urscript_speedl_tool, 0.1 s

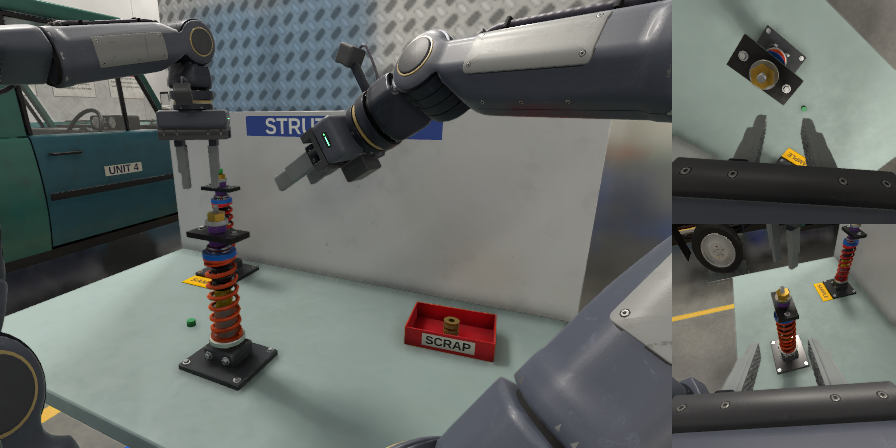R -49 84 540, -68 53 51, 60 0 80, 52. L -240 115 697, 0 100 0, -100 0 -10, 38. Base. Camera 455, 0 27 96, 100 1 0

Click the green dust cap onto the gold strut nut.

speedl(in_tool([0.000, 0.000, 0.000, 0.00, 0.00, 0.00]), a=5) # right
rq_move(135) # right
speedl(in_tool([-0.190, 0.114, 0.073, 0.00, 0.01, -0.61]), a=5) # left
rq_move(168) # left
set_base([0.000, 0.000, 0.00])
